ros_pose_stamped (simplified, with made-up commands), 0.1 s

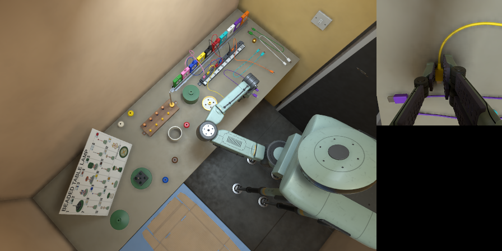R 505 -297 18, 0 -3 -100, 99 -10 0, 12. Base. Camera 552 328 1440, 10 -21 -97, -87 -49 1
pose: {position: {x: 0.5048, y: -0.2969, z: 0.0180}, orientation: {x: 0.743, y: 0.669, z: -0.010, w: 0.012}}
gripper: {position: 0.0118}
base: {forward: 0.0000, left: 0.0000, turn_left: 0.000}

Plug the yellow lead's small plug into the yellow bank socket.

pose: {position: {x: 0.5043, y: -0.2960, z: 0.0260}, orientation: {x: 0.743, y: 0.669, z: -0.012, w: 0.010}}
gripper: {position: 0.0000}
base: {forward: 0.0000, left: -0.0001, turn_left: 0.000}
